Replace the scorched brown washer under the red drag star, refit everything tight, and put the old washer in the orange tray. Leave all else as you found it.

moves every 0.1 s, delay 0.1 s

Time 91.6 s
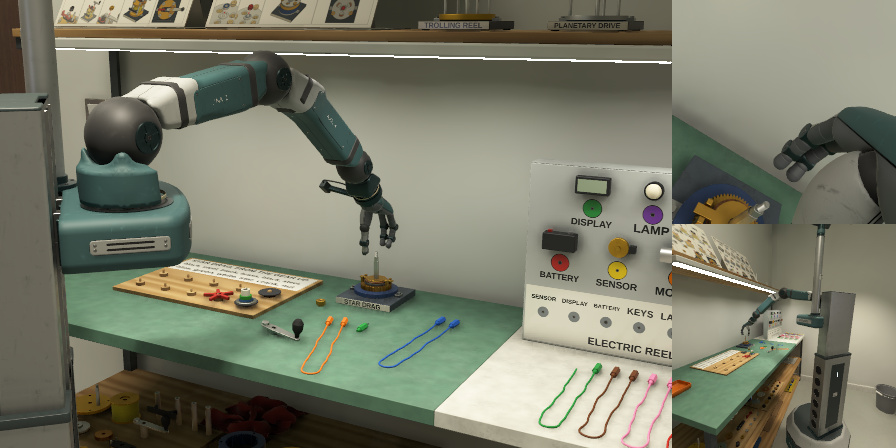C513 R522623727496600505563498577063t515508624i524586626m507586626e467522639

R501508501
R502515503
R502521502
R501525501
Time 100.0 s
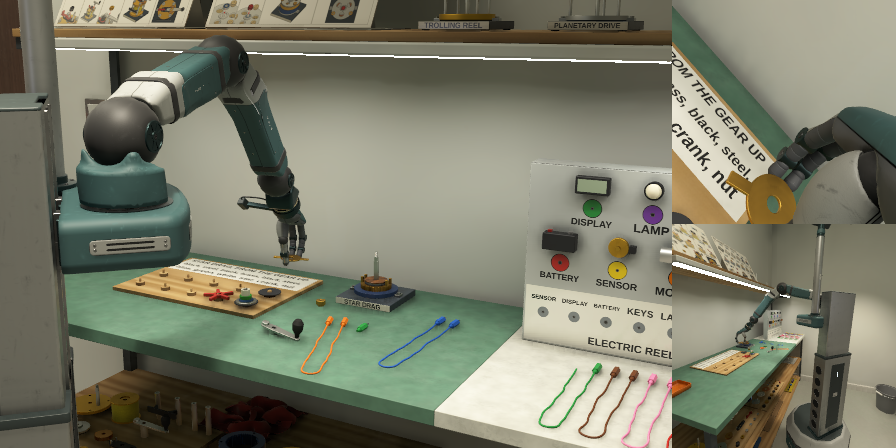C513 R469633735499600502533498594042t515517625i524574626m506574625e445516648

R447518507501494502500
R454519506501495502500
R468518505500496501500
R482515503
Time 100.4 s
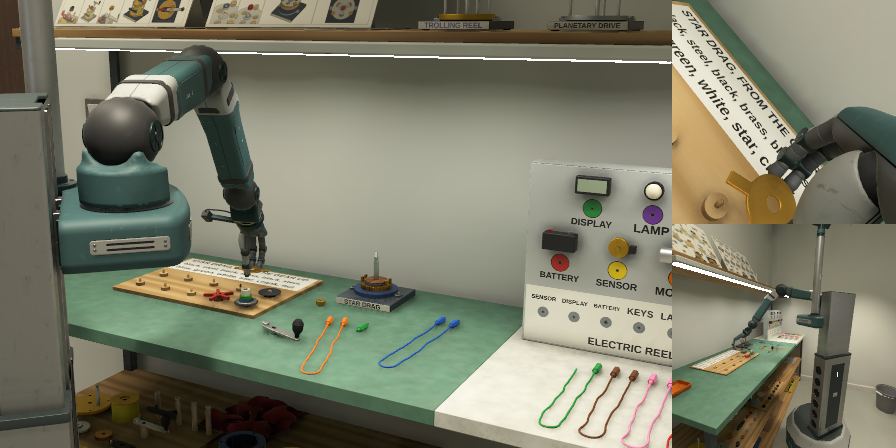C513 R447641738496600503525498597042t515517625i524574626m506574625e435521652

R492509501500499500500
hold
R499499500501500500500
hold
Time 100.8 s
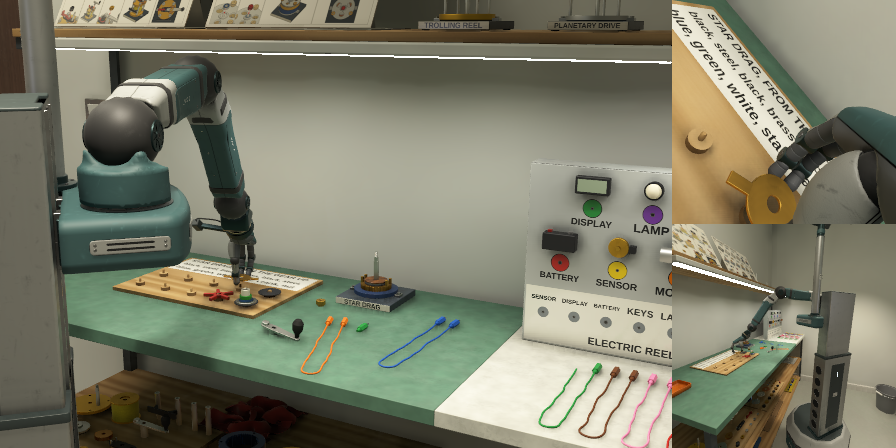C513 R442645739495600502523499597042t515517625i524574626m506574625e432525653

hold
R500505499
R499511499
R499513499
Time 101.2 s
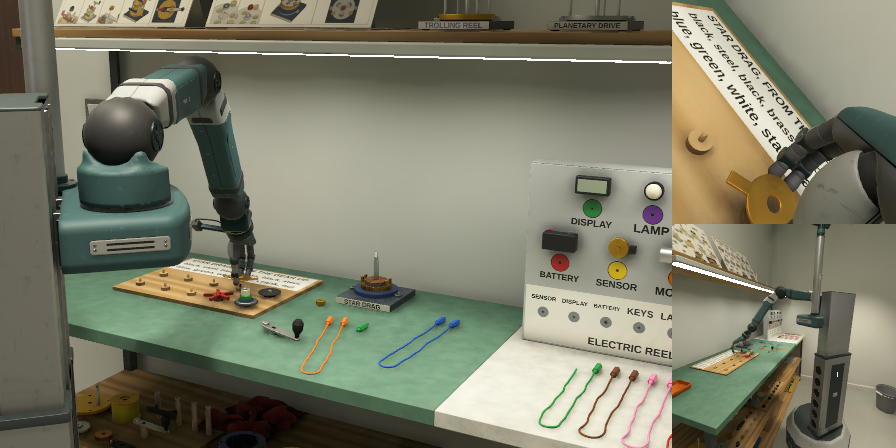C513 R442646739495600503523498597042t515517625i524574626m506574625e432525654

R500512499t499505500m500498500
R501507499t500502500i500499500m500499500
Rt500499500i500501500m500501500
Rt500497500i500503500m500503500
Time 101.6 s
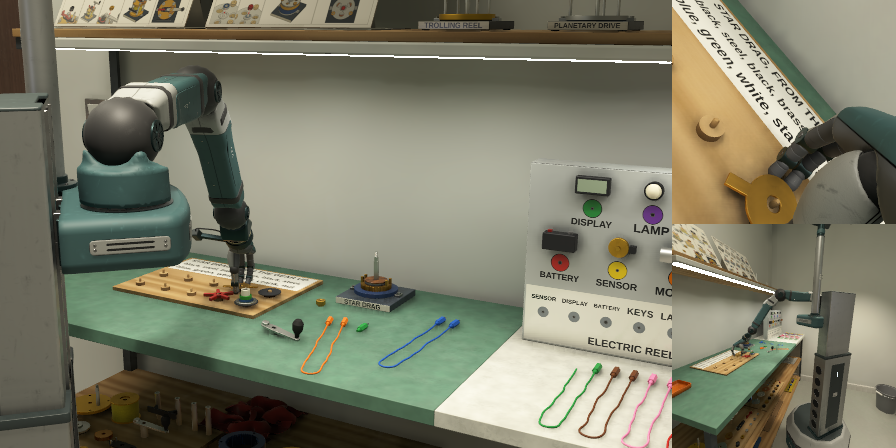C513 R441651738495600503523498597042t515517625i524574626m506574625e432529654

Rt500495500i500505500m500505500
Rt500492500i500509500m500508500
Rt500492500i500507500m500506500
Rt500493499m500503500
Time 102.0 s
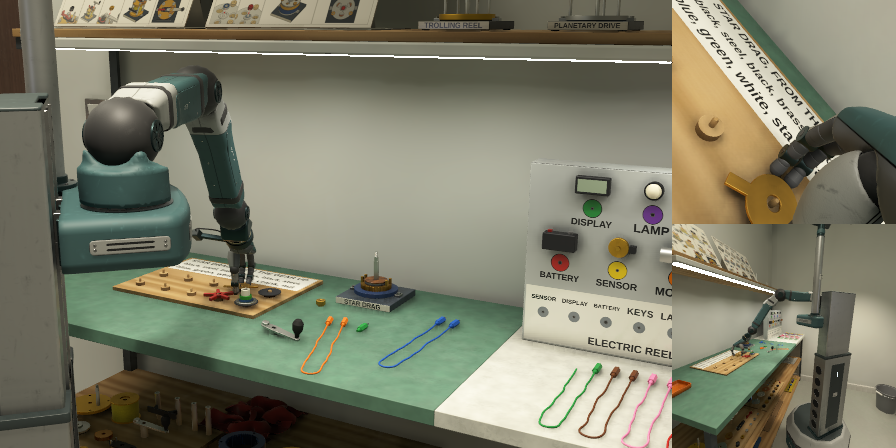C513 R442651738495600503523498597052t515513625i524579626m506580625e433529654

R500499500i499501500
R500492500t500499500
R502483500i500503500m500503500
R510475499500502500500
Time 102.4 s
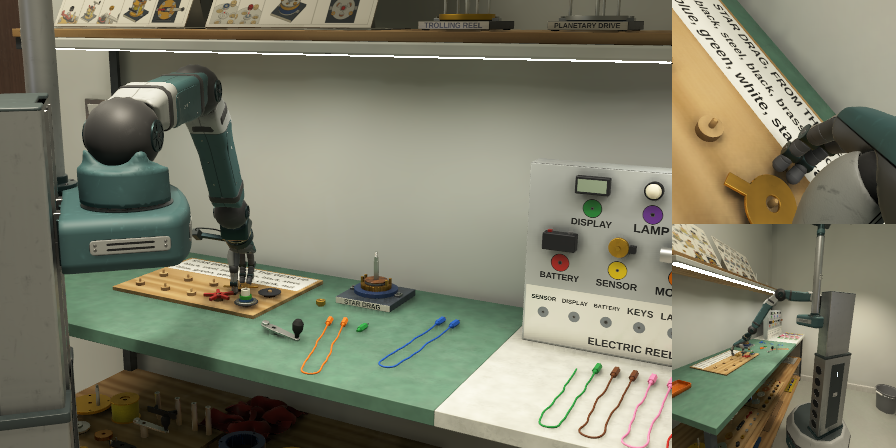C513 R442650738495600503523498597062t515506624i524583626m506583625e432528654

R522471497500503500500t500501500
R537474494499505499500
R549480492499507499500
R555483492499507499500
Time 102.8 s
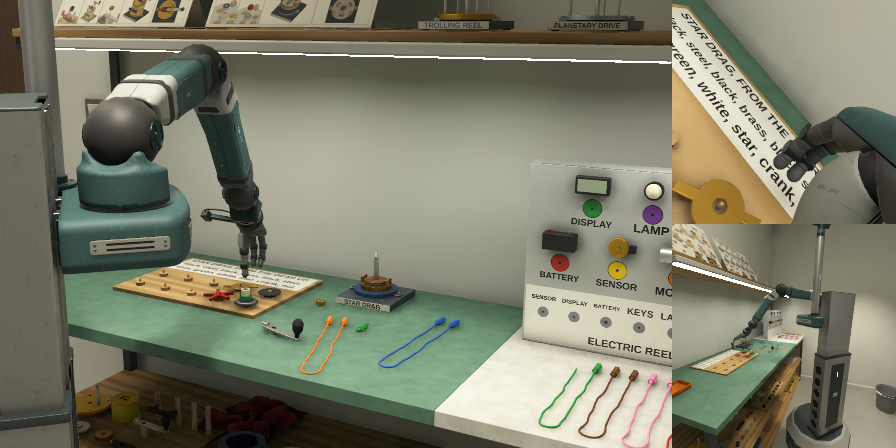C513 R451638737496600503527498596063t515508624i524586626m507586625e437519651

R556484492499507499500
R556484492500507499500
R557484491500507498500
R557484491500507499500
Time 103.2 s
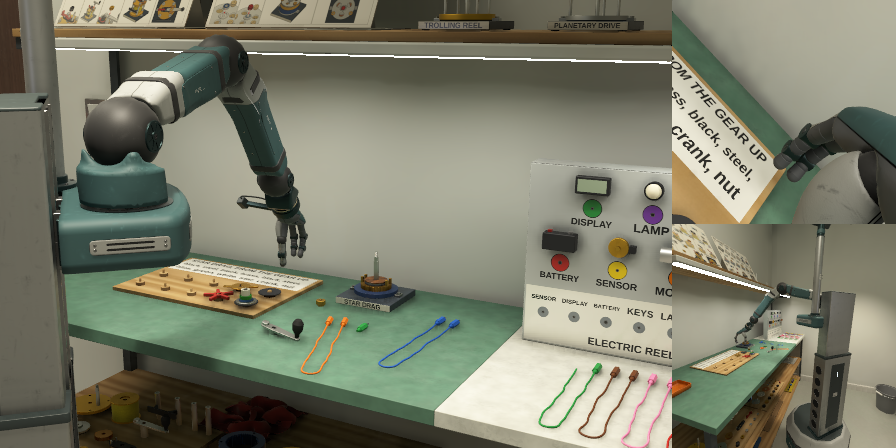C513 R475631734498600503538498592063t515508624i524586626m507586625e447515647

R557485491499507499500
R557487491499507499500
R556489491500507499500
R552494491500506499500
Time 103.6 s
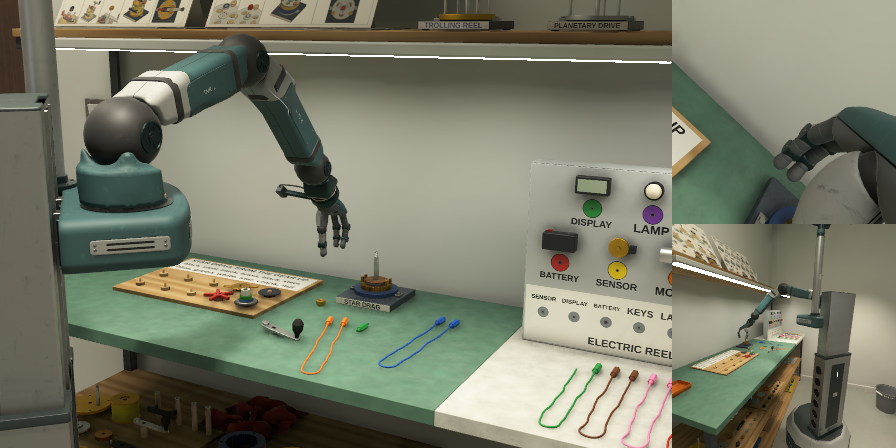C513 R499625730500600502548499588063t515508624i524586626m507586625e457515643

R545498492500506499500
R534501494500505500500
R523501496500503500500
R512501498
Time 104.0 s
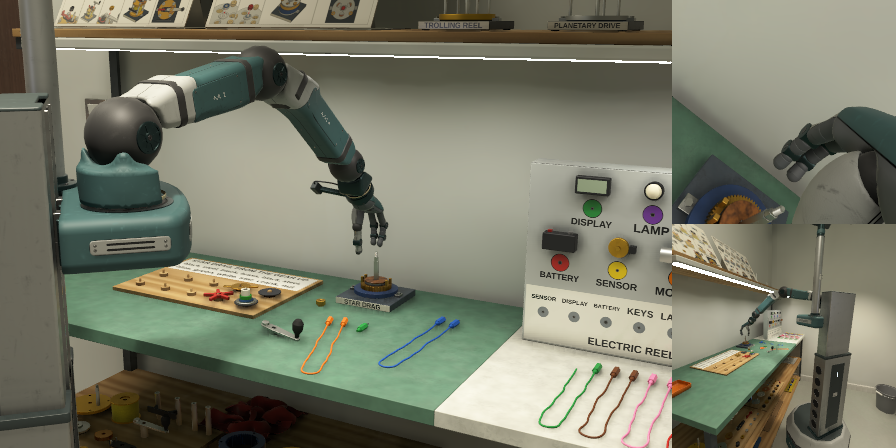C513 R518623727501600501556499583063t515508624i524586626m507586625e465521640

hold
hold
hold
R502507501
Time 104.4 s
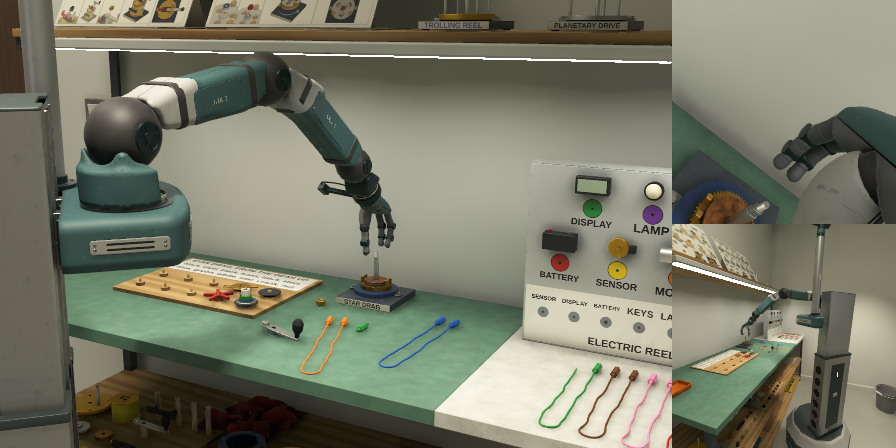C513 R521624727501600501557498582063t515508624i524586626m507586625e466523639

R503515503
R502522502
R500525501
R500527500
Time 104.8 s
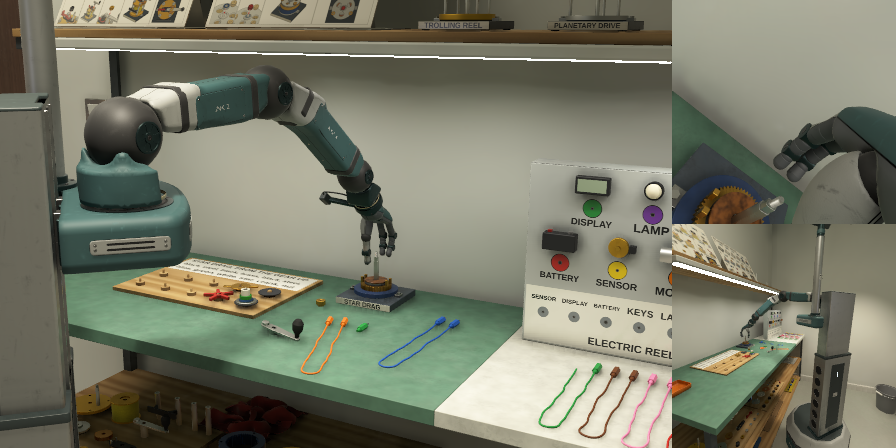C513 R522631728501600501557499582063t515508624i524586626m507586625e467529640

R500526500
R500523499
R500519499t500505500i500496500m500495500
R500511500
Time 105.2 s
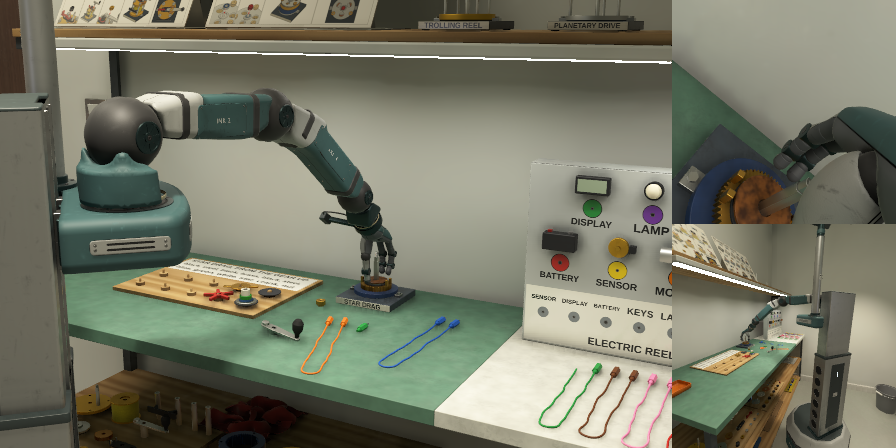C513 R522642728501600501557499582063t515508624i524586626m507586625e467539641

Rt500505500i500496500m500495500
Rt500504500i500495500m500495500
Rt500504500i500495500m500495500
Rt500504500i500495500m500499500
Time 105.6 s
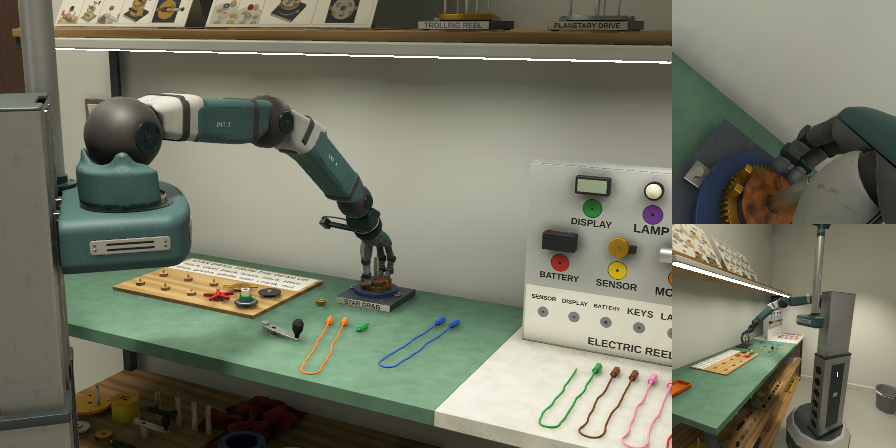C513 R522643728501600501557498582052t515513624i524580626m506580626e467542641

Rt500499500i500495500
Rt500501500i500499500m500499500
Rt500505500i499498500m500496499
Rt500508499i499497499m500495499
hold
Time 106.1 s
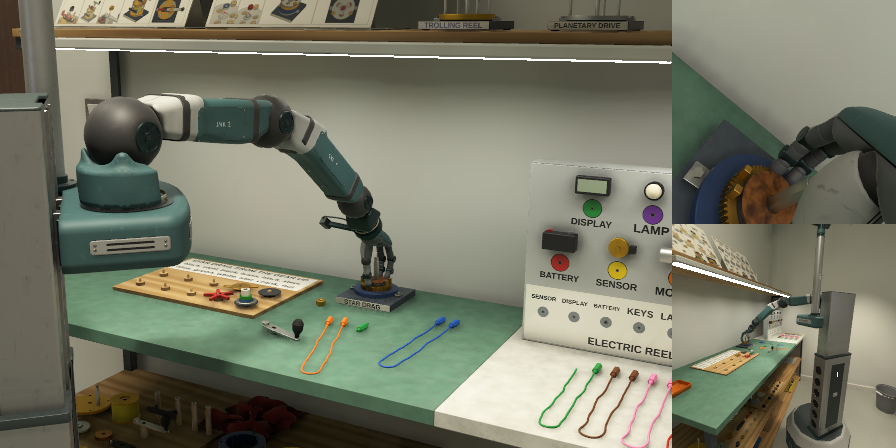C513 R522643728501600501557498582050t515513625i524577626m506580626e467542641

hold
R500499499i500496500
R500497499
R500495500
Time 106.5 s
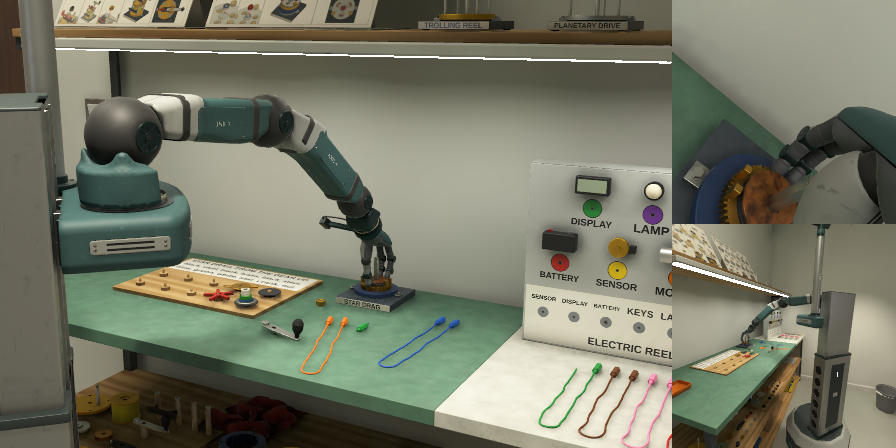C513 R522643728501600501557498582050t515514624i524577625m506580626e467541641

R500490500
R500487500
R500485500
R500485500500500500500
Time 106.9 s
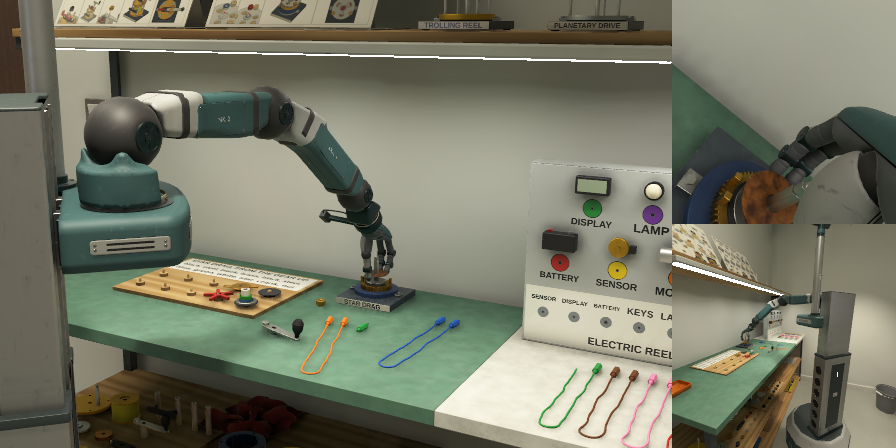C513 R522639728501600501557498582048t515514624i524577626m506578625e467538641

R500484500
R500484500
R500485500
R500485500
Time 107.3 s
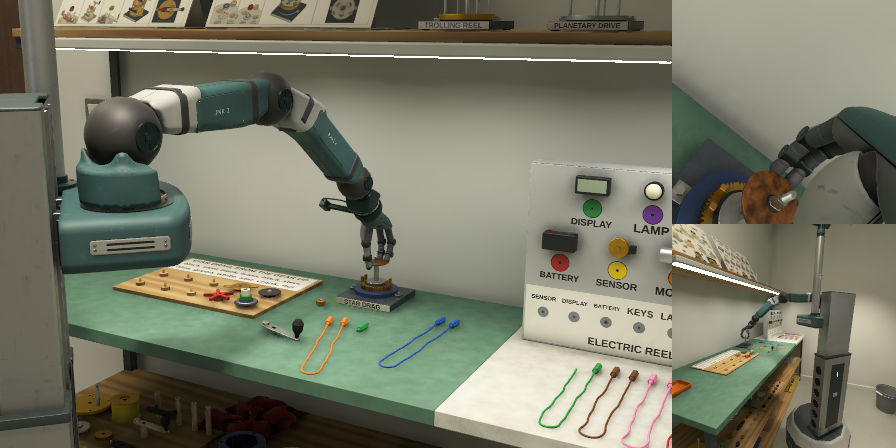C513 R522632728501600502557498582048t515514624i524577626m506578625e467531640

R500485499
R499484499t501507500i499495500
R493485500500499500500
R483486501500498500500
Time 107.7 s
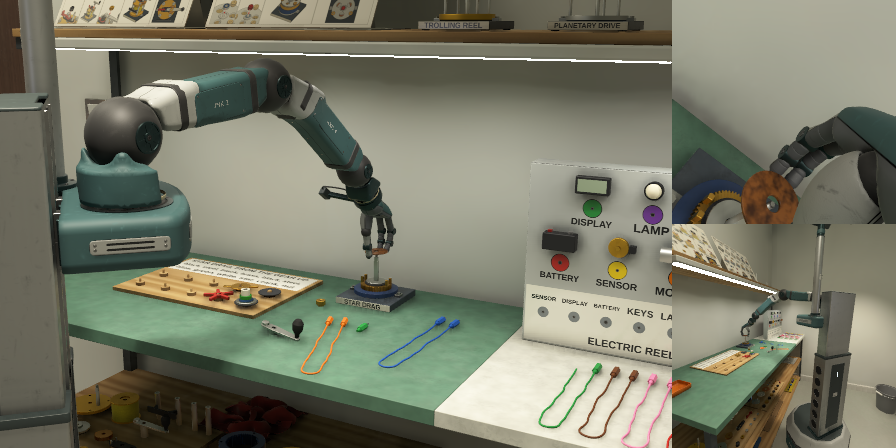C513 R522625728501600502556498583048t515514624i524577626m506578625e467526640

R467491501500496500500
R453498501500494500500
R444504501500492500500
R440508502499491500500
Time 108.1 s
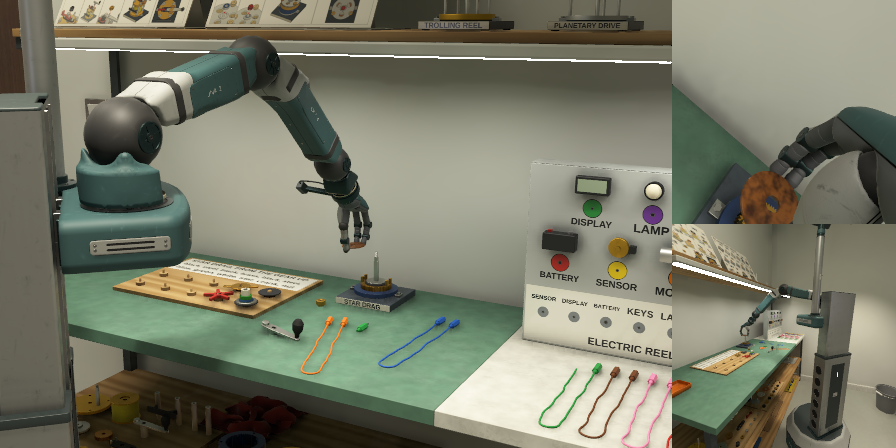C513 R506623728501600502550498586048t515514624i524577626m506578625e461516641

R438511502499491501500
R438512502500491501500
R438512502500491500500
R438512502500490500500
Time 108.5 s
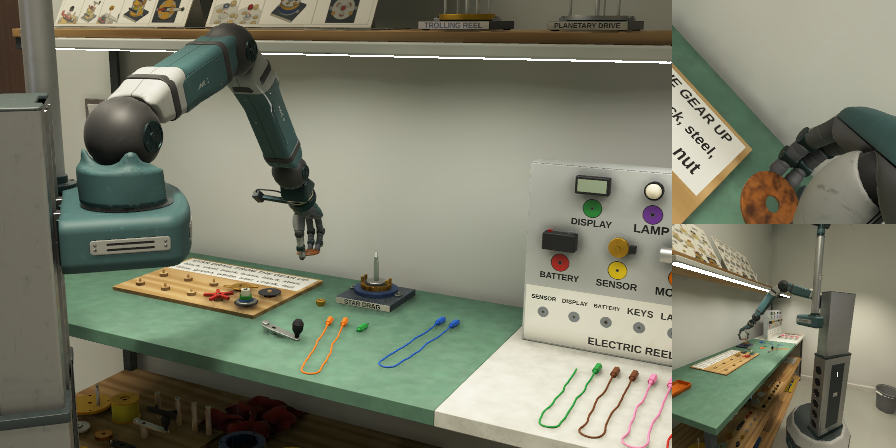C513 R479627729501600502538498593048t515514624i524577626m506578625e451510644

R438512502500490500500
R438512502500490501500
R437512502500490501500
R438512501500490500500
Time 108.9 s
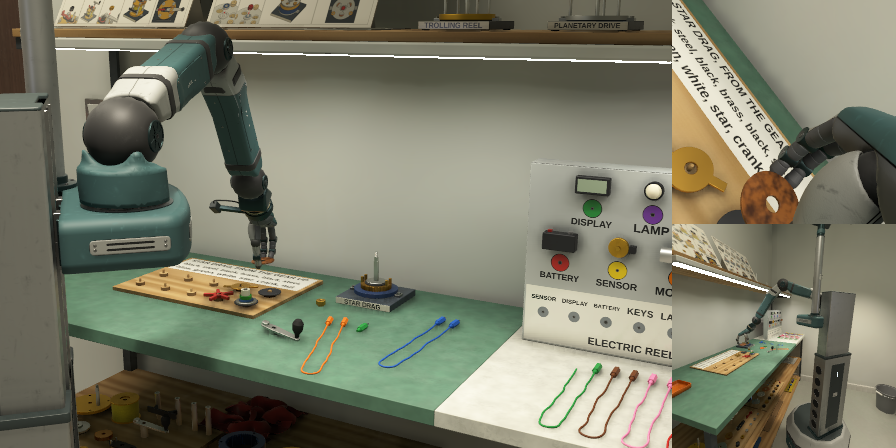C513 R453633729501600502523498597048t515514624i524577626m506578625e439509648

R438512501500489500500
R439512502500489500500
R444513502500491501500
R451515501500492501500
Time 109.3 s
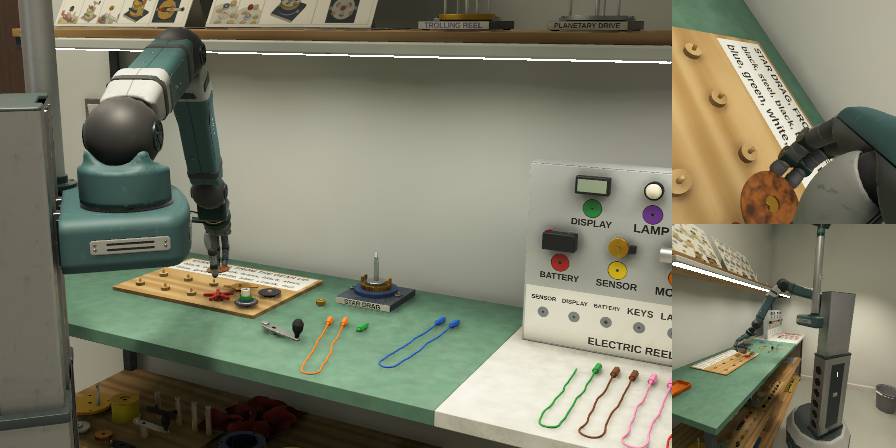C513 R427638730501600502507498600048t515514624i524577626m506578625e426512651

R465516500500494500500
R479514500500496500500
R490509500
hold
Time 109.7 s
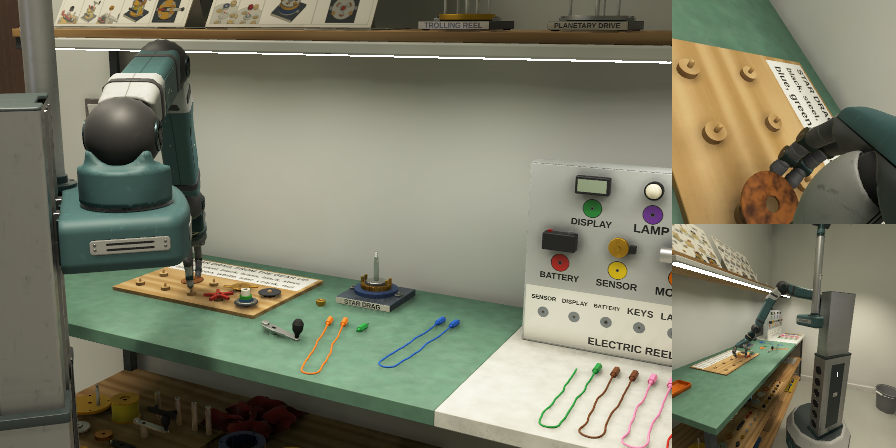C513 R414645730500600502499498600048t515514624i524577626m506578625e418518653

hold
hold
hold
R500505500
R500510499
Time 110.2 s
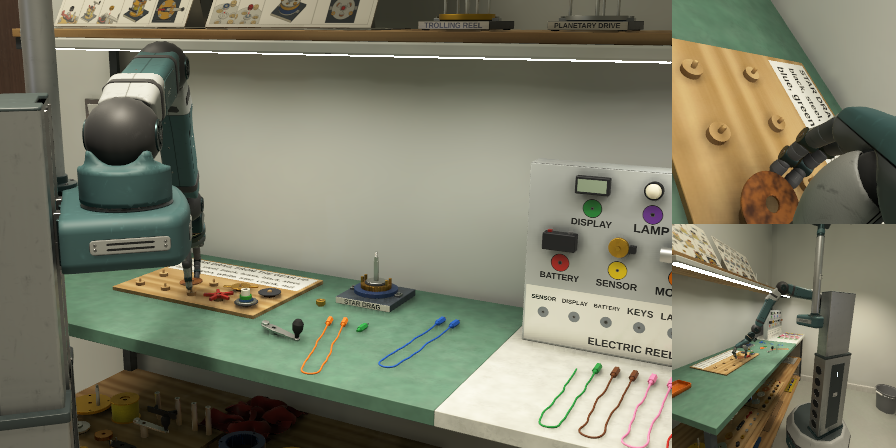C513 R413645730500600502499498600048t515514624i524577626m506578625e418518653

R500512499
R500512500t500505500i500496499m500499500
R500507500t500502500i500499500
Rt500499500i500501500m500501500
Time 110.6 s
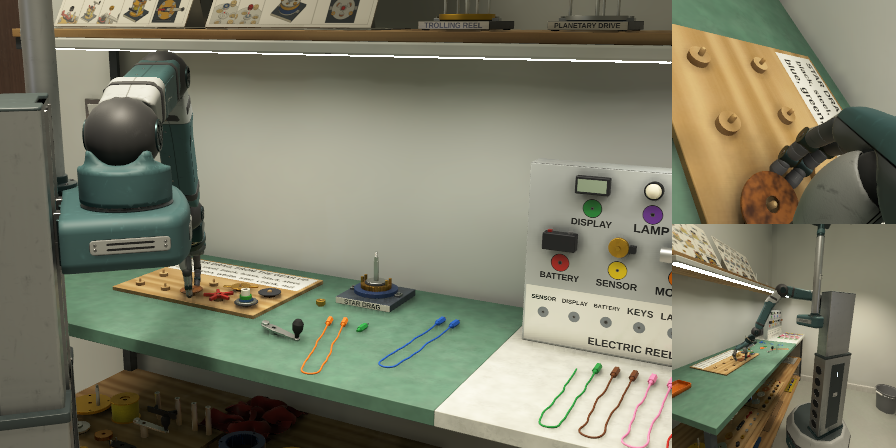C513 R413650730500600502499498600048t515514625i524577626m506578625e418523654

Rt500497500i500504500m500503500
Rt500495500i500505500m500506500
Rt501493500i500508500m500507500
Rt501497500m500505500
